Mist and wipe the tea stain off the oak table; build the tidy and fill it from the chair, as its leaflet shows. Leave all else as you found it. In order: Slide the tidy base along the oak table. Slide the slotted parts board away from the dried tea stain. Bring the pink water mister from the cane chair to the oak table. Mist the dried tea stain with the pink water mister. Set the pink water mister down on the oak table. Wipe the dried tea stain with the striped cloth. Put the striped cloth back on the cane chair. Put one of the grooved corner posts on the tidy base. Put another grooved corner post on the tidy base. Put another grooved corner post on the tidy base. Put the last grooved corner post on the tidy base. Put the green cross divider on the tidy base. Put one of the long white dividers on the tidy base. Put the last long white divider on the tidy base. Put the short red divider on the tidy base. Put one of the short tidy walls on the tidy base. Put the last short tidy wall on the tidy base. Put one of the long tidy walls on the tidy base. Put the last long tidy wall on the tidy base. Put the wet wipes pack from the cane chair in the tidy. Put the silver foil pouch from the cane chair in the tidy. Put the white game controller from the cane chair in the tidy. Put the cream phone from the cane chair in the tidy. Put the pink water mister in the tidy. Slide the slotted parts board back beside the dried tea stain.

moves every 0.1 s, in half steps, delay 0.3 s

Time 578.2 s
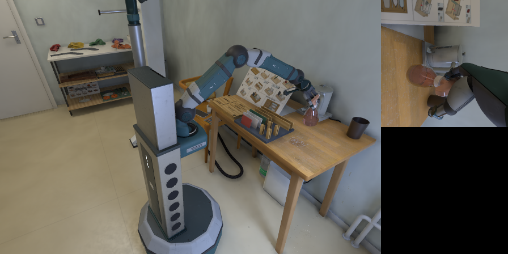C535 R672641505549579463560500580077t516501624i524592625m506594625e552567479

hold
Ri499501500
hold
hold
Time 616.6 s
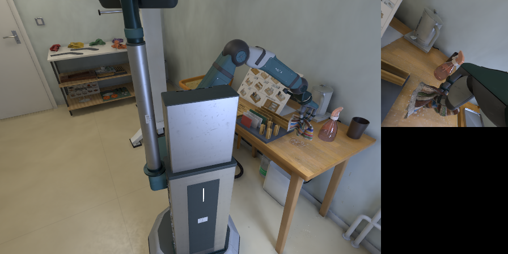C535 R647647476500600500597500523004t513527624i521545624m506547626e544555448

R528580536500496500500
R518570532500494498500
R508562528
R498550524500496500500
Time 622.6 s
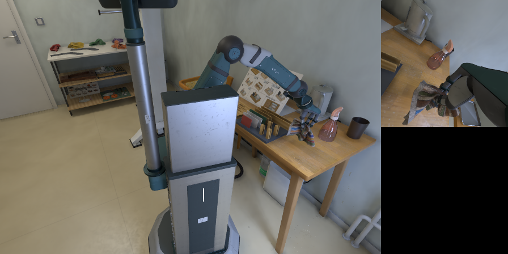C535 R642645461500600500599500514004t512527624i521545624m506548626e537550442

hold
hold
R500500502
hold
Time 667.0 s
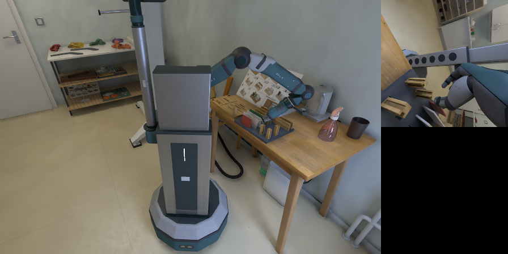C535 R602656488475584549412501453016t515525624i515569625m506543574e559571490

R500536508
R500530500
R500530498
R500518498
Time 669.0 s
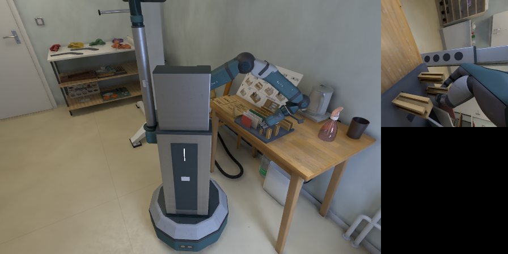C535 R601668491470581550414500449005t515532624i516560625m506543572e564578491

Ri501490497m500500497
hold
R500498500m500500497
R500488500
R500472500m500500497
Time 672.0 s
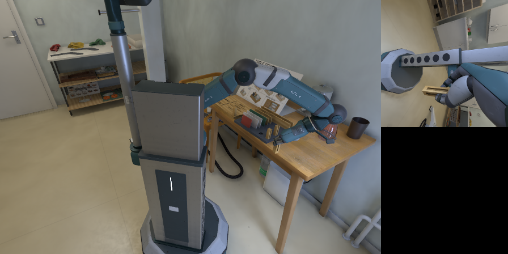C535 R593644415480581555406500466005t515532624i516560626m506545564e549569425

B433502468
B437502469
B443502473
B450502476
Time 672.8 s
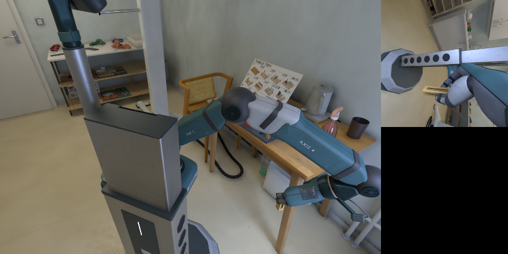C535 R573644351490581557402500482005t515532624i516560626m506545564e533569370

hold
B502500495
B510500485
B518500472
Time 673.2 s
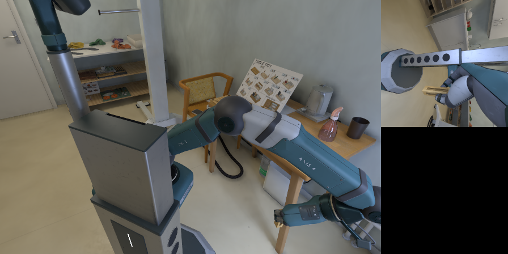C535 R568644339491581558401500485005t515532624i516560626m506545564e527569357

B526499460
B533499448
R500500500500500500500 B539498439
B544497432
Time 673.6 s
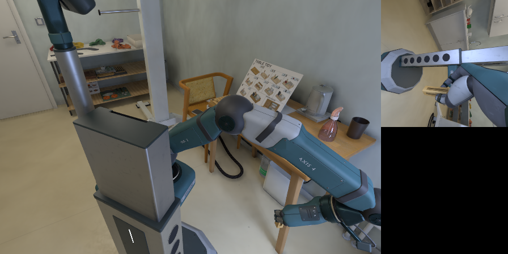C535 R568644338495581558400500492005t515532624i516560626m506545564e529569359

B549497425
R500500500 B552496422
B554496419
B554496417
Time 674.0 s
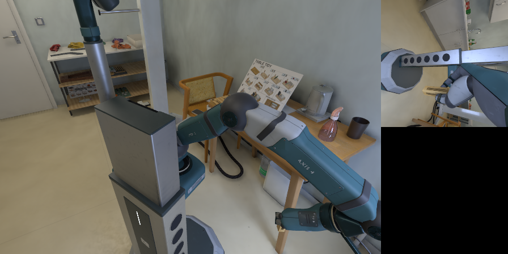C535 R569644335506581558401500511005t515532624i516560626m506545564e534569363

B554496418
B553496420
B551496425
B547496430
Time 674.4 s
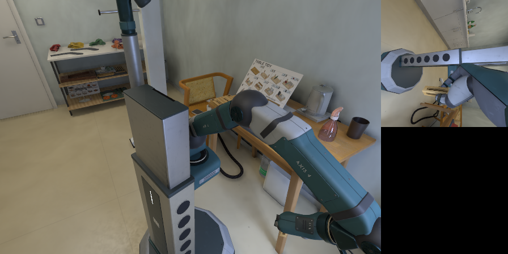C535 R568644332518581555405500531005t515532624i516560626m506545564e539569365

B541497438
B535498449
B529498459
B523499468
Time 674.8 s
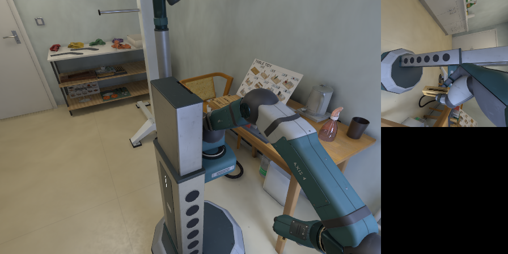C535 R567644328531581550415500553005t515532624i516560626m506545564e548569368

B515499479
R500500500
R502498502
hold
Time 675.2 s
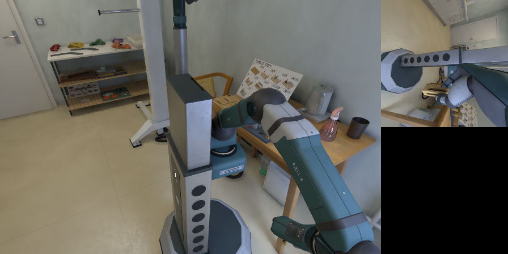C535 R567644326535581546421500561005t515532624i516560626m506545564e552569368

hold
R500500500
hold
hold
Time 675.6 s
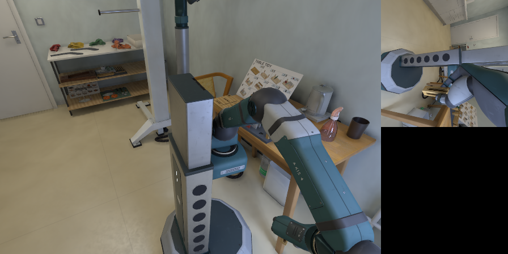C535 R567644327535581546421500561005t515532624i516560626m506545564e552568368

hold
R542494516496480488500
R586486529492458476500
R608482539490448470500
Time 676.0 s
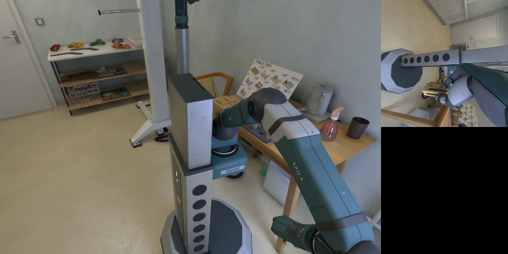C535 R567644326535581546421500561005t515532624i516560626m506545564e552568368

R604484539490448468500
R598484541492446468500
R599484547494446470500t502509498m500500499
R595484553496446472500
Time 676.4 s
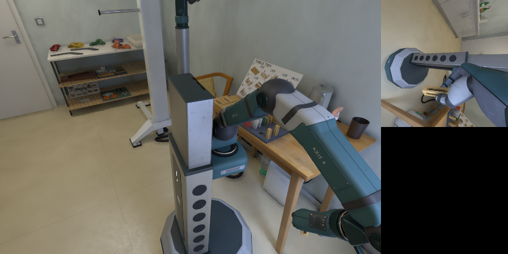C535 R587641334534578553407520531005t515532624i516560626m506545564e560563377

R591484555496446472500
R589482561496444472500
R585484565496444472500
R581484569498444474500
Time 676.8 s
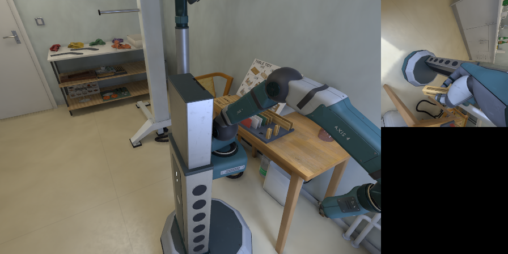C535 R608638346526574562408539492005t516532624i516559625m506545563e568559386

R577482573498442474500
R573484577500442474500
R569484581500442476500
R565484585500442476500
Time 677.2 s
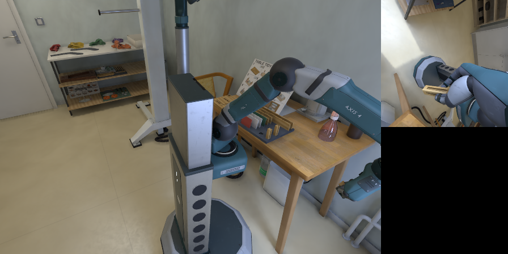C535 R623635359514571569425553461005t516532624i516559625m506545563e571557394

R561482587500442478500
R555482591500442478500
R551484593500440478500
R547484597500440478500
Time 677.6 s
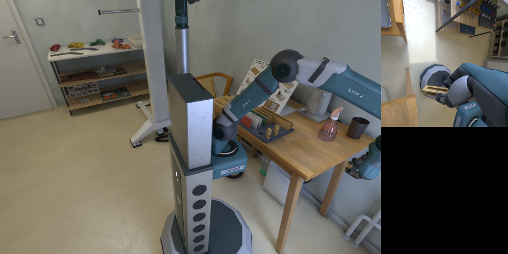C535 R638631378496571571458563435005t516532624i516559625m506545563e574554404

R543482600500440480500
R537482604500440480500
R531484606500440480500
R525484608500440482500
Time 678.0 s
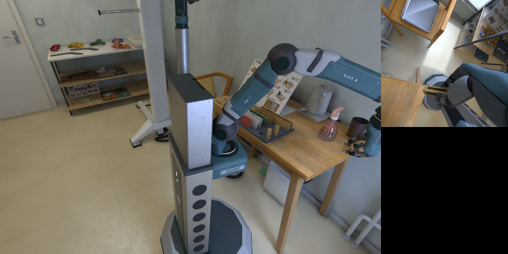C535 R649628402475573563505566425005t516532624i516559625m506545563e574551416

R523486608500442482500
R523490612500442482500t500510497
R523494614500442482500
R525500614500444482500
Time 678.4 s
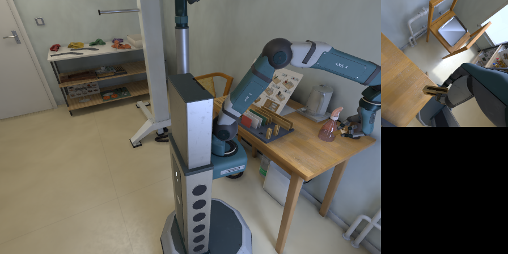C535 R654625424460577549544563436005t516532624i516559625m506545563e572549425

R525506614500446482500
R523510614500446484500
R521512616500448484500
R517514616500450484500
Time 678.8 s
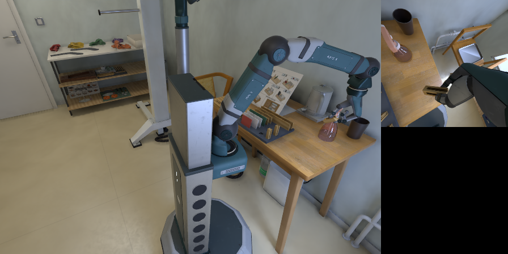C535 R659625447453583530573556461005t516532624i516560626m506545563e573549432

R513512610500454484500
R507508572500470490500
hold
R500500504
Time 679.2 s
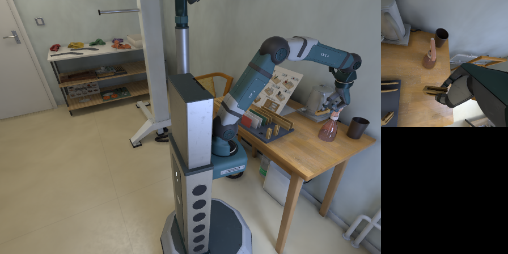C535 R662627467454588514587548488005t516532624i516560626m506545563e575551438

hold
hold
hold
R501504546500480492500
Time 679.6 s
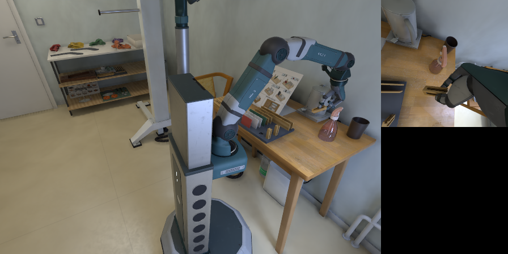C535 R662628473455589510589545496005t516532624i516560626m506545563e576552441

R499510594500460486500
R493514618500452484500
R487514616500452484500
R481512616500452484500
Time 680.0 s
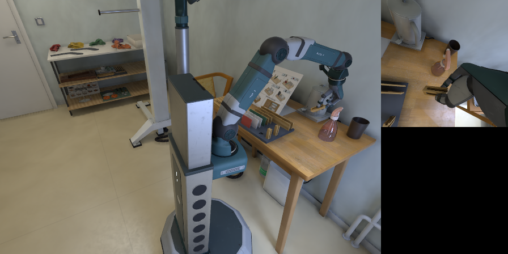C535 R663629482459591504591541508005t516532624i516560626m506545563e576552444

R477512618500454484500
R473512616500454484500
R467512614502456482500
R461512614502456482500
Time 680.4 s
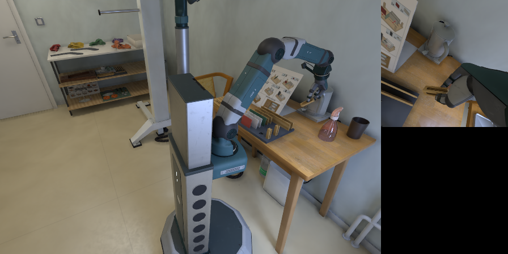C535 R660631503469595492588532535005t516532624i516560626m506545563e577554450

R457512612502456484500
R453512611502458484500
R447514609502458484500
R443512607502458482500
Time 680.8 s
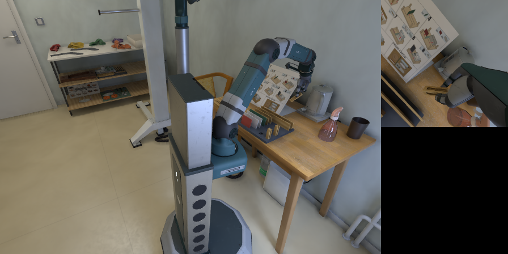C535 R654634525484598485575522562005t516532624i516560626m506545563e575556459

R441512603502460482500
R437512599504460482500
R431512597504462482500
R427512595504462484500
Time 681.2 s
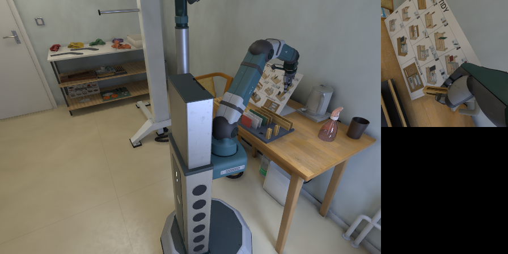C535 R645636547501599483555514582005t516532624i516560626m506545563e573559467

R425512593504462484500
R423512589504464482500
R421512585504464482500
R417510583504464482500
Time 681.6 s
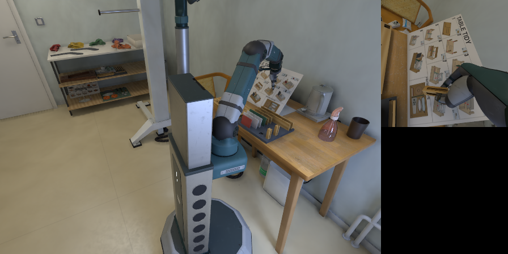C535 R630639569520597488528506596005t516532624i516560626m506545563e567562476

R413512581506466484500
R411512577506466484500
R409512573506466482500
R407512569506466482500
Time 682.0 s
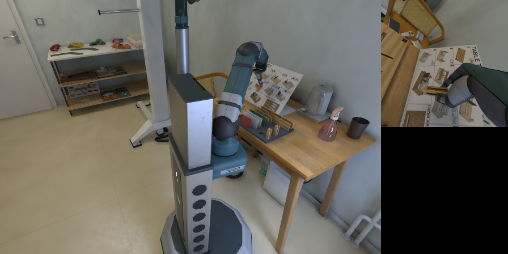C535 R614641587534594498503501600005t516532624i516560626m506545563e562565483

R403510567508468484500
R403510565508468484500
R403510563508468484500
R403512563508470484500
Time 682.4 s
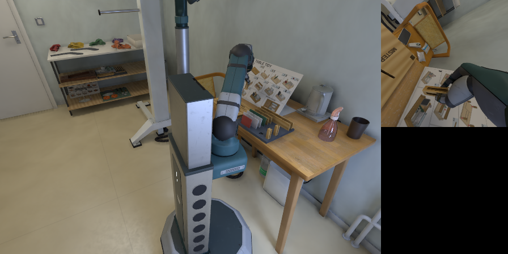C535 R598643600543590509481499598005t516532624i516560626m506545563e557568487

R409512559508472484500
R440508537506482490500
hold
hold
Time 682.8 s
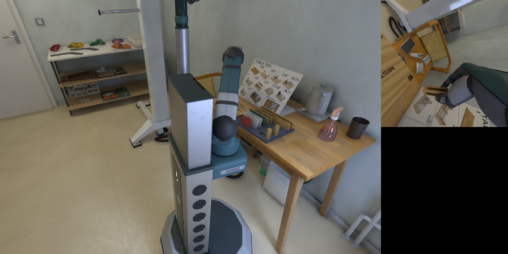C535 R577646615551582525458498591005t516532624i516560626m506545563e549573495

R498500500
R496504500
R496526500498498500500
R496550500498498498500
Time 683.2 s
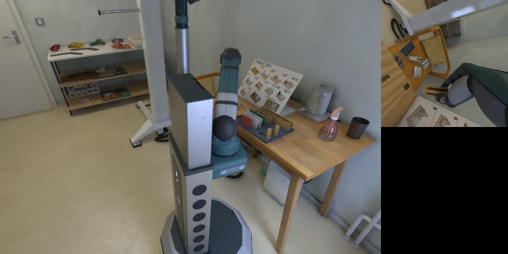C535 R574646617551581528455497589005t516532624i516560626m506545563e548574496

R498566500
R500564500
R500550500
R498538500
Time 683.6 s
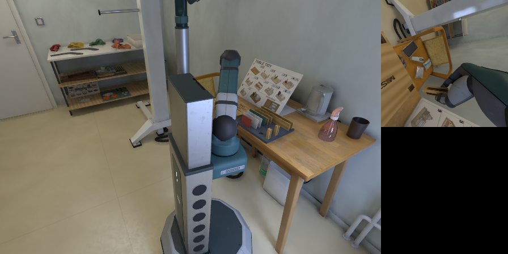C535 R573655617551581528454499589005t516532624i516560626m506545563e548577498

R498520498
hold
hold
R500498500
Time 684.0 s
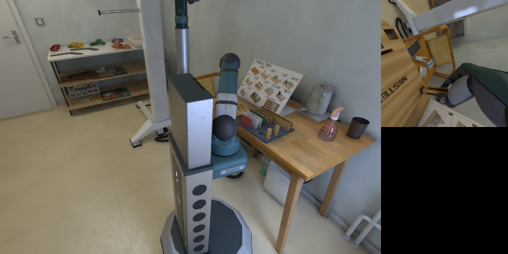C535 R573663617551581528454498589005t516532624i516560626m506545563e548580500

hold
R500502500
R500506500
R500510500
R500512500
R500514500
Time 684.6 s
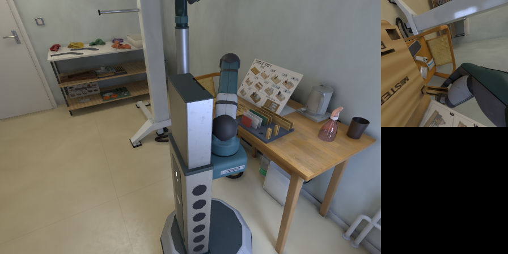C535 R573664617551581528454498589005t516532624i516560626m506545563e548581500

R500512500
R500508500
hold
hold
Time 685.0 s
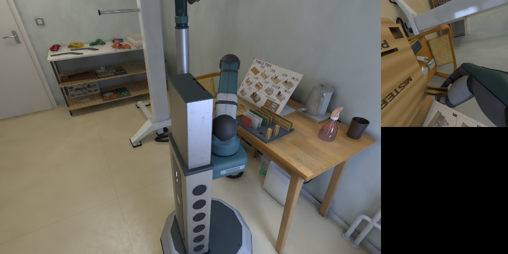C535 R573666617551581528454498589005t516532624i516560626m506545563e548582501

hold
Rt500505499i501495498
R500502498t500500499i500499500
Rt500498500i500502500
R500502500t500496500i499504500
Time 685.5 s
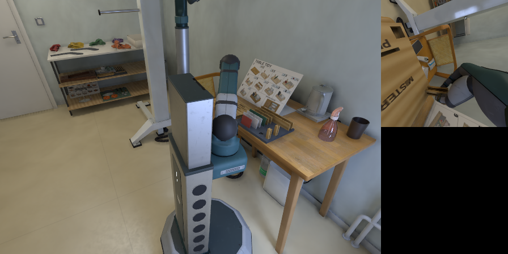C535 R573667617551581528454498589005t516532624i516560626m506545563e548582501

Rt500493500i499509499m500500502
R500500500t500493500m500497504
Rt500497500i500505500m500499507
Rm500500506
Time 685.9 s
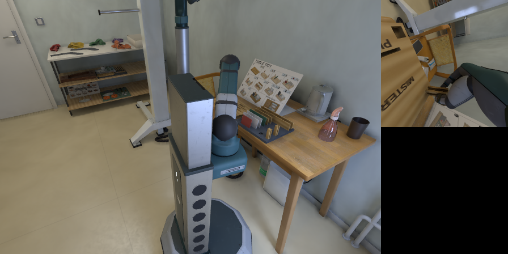C535 R573668617551581528454498589012t516528624i515564625m506545563e548582501

R500486500m500500506
R500464500i500499500m500500502
R506442492498498498500m500500502
R514430476492496494500m500500502
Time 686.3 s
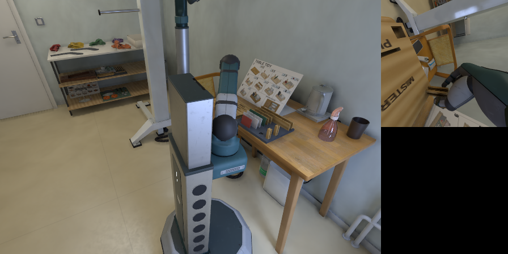C535 R573667617551581528454498589017t515525624i515570625m506543571e548582501

R529442454482492488500
R545470429472486484500m500501502
R557494413466484480500
R561502407464482482500
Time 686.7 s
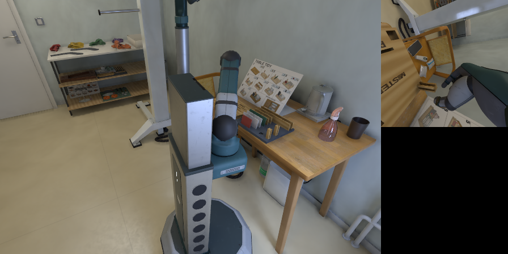C535 R576654612554580525452506587016t516525624i515569625m506543573e549574496

R563502405462480484500
R563502405462478486500
R563502405462478488500
R559502401462478492500
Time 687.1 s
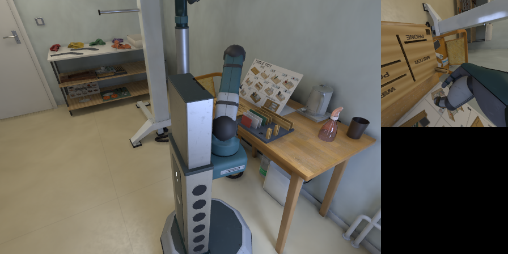C535 R586653596561578515444529578017t516525624i515569625m507544574e551569490

R553504399462476494500
R549504395462474496500
R545502393462472500500
R541502392464472504500
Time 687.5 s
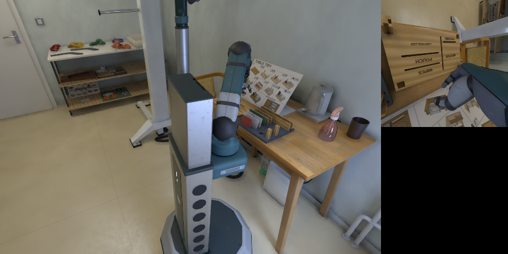C535 R598654576566575505436552557017t516525624i515569625m507544574e555564484

R537502392464470506500
R531502390464470510500
R527502388466470514500
R521502388468470518500
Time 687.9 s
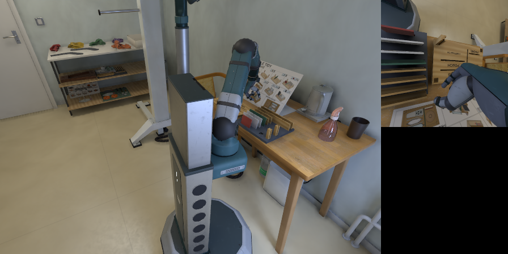C535 R606654554565576500427562528017t516525624i515569625m507544574e558560478

R517500388468468522500
R511500388470468526500
R503502388474470530500
R497502390476470534500
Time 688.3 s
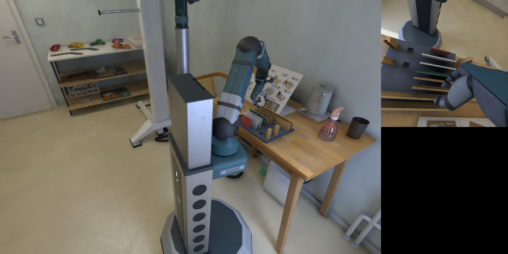C535 R611655528556583495417555492017t516525624i515569625m507544574e562556470

R493500390478470538500
R489500392482472540500
R485502390487476544500
R485502390489480546500
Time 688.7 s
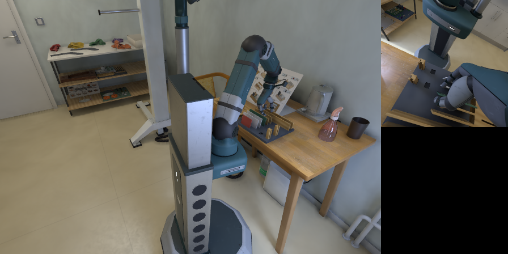C535 R611655508540591492412536468017t516525624i515569625m507544574e565554465

R487502416492486538500
R492502460496494520500
hold
hold
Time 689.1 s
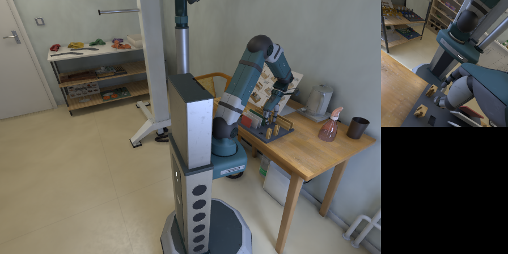C535 R608655483509599489413503451017t516525624i515569625m507544574e570553458

hold
R500500500
R500504500
R500524498502498502500
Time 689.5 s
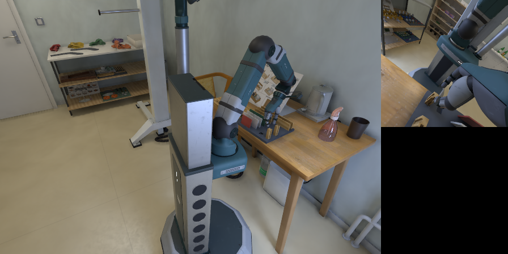C535 R607655482507599488413500450017t516525624i515569625m507544574e570554458

R500544498
R500544498
R500536500
R500530500
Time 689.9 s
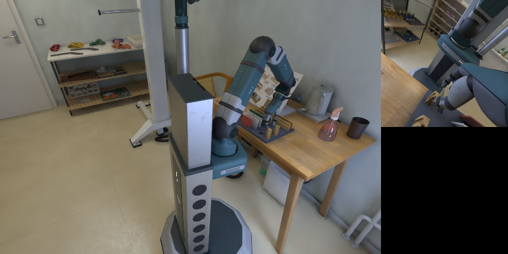C535 R607659482506599489414500450017t516525624i515569625m507544574e571554459

R500528500
R500518500
hold
hold
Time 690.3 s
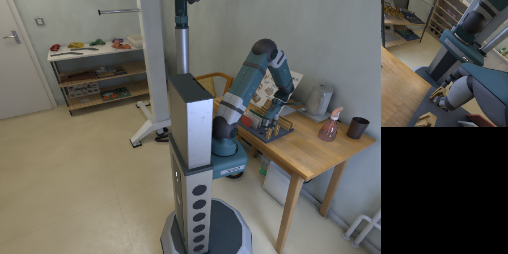C535 R607666482506599489414500450017t516525624i515569625m507544574e574557462

hold
Rt500504500i500495500
hold
Rt500504500i500495500
Rt499504500i500495500
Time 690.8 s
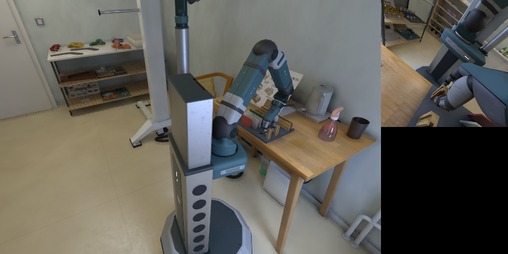C535 R607668482506599489414500450016t516525624i515568625m507544574e575558462

Ri500495500
Rt499503500i500495500
Rt500501500i501495500
Rt501503499i501497499
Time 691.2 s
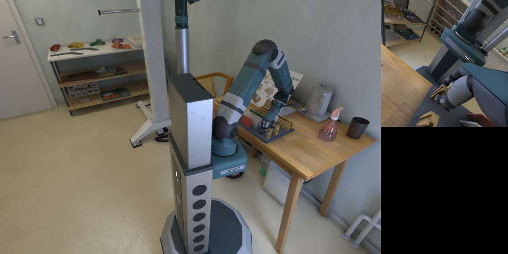C535 R607668482506599489414500450007t515530624i515562626m507544574e575558462

Rt501507498i501493497m500500497
Rt501511497i501491496
Rt501510497m500500497
Rm500500497
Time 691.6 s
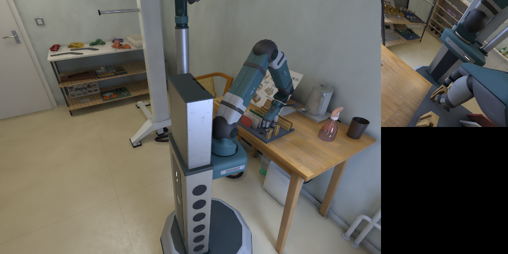C535 R607668482506599489414500450006t515530624i516560626m507544574e575558462

Rm500500497
Rm500500497
hold
R500492500i502491497m500500497
